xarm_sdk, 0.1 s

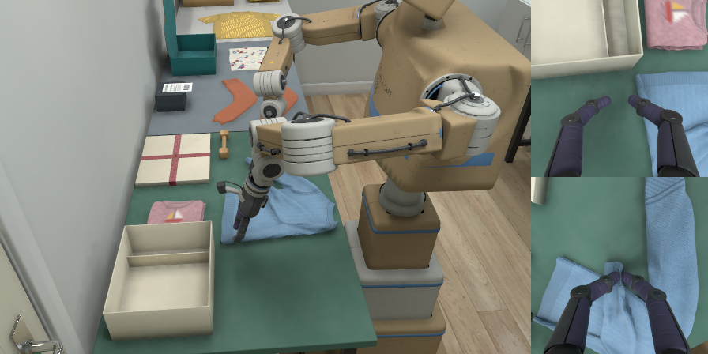R 396 -151 832, 16 8 -98, -84 -51 -18, 0, tips 0 -7 147, 0 9 148. L 459 154 897, 34 -5 -94, -2 -100 5, 25, tips 0 21 146, 0 -20 147. Base. Camera 392 987 1694, -1 -80 -60, -100 2 -1
right.set_servo_cartesian([396.2, -151.0, 832.3, -169.5, -1.0, -58.9])
right.set_gripper_position(0)
right.move_thumb(0.0, -6.8, 146.9)
right.move_index(0.0, 8.8, 148.4)
left.set_servo_cartesian([459.2, 154.0, 897.3, 177.2, -20.0, -0.1])
left.set_gripper_position(166)
left.move_thumb(0.0, 20.9, 146.0)
left.move_index(0.0, -20.3, 146.6)
base.move(0.0, 0.0, 0.0)

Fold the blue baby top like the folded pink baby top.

right.set_servo_cartesian([386.8, -160.0, 830.1, -170.9, -0.7, -60.8])
right.move_thumb(0.0, 11.4, 137.4)
right.move_index(0.0, -19.3, 133.5)
left.set_servo_cartesian([459.2, 154.0, 897.3, 177.1, -20.0, -0.1])
left.set_gripper_position(168)
left.move_thumb(0.0, 21.1, 145.8)
left.move_index(0.0, -20.5, 146.7)
